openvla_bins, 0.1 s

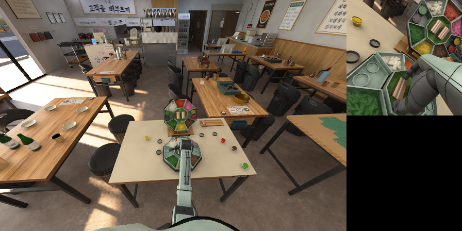R 55 282 947, 1 77 64, -3 -64 77, 43, tips 20 13 149, 19 99 150, 8 52 89, -14 48 80. Base. Head 38 40. Camera 1684, 0 -77 -64

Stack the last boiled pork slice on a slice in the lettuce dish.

128 126 126 128 128 128 96 128 128 128 128 128 128 128 128 128 128 128 128 128 128 128 128 128
